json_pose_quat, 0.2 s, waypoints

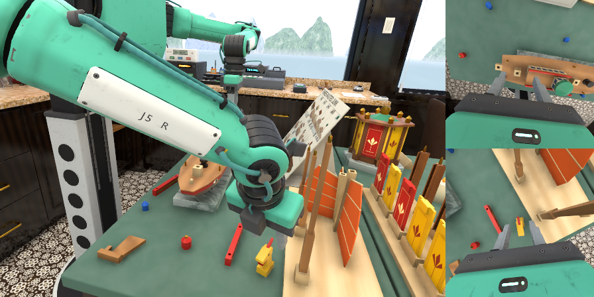R 587 -360 892, 15 38 -91, 93 -36 0, 41. L 402 141 999, 1 0 -100, 2 -100 0, 59. Base. Camera 586 -742 1200, -22 91 -36, 97 25 4
{"right": {"position": [0.587, -0.360, 0.892], "rotation": [0.119, -0.806, -0.553, -0.172], "gripper": 0.041}, "left": {"position": [0.402, 0.141, 0.999], "rotation": [0.001, -1.000, -0.012, -0.005], "gripper": 0.059}, "base": [0.000, 0.000, 0.000]}

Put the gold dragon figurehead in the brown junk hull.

{"right": {"position": [0.587, -0.358, 0.886]}}
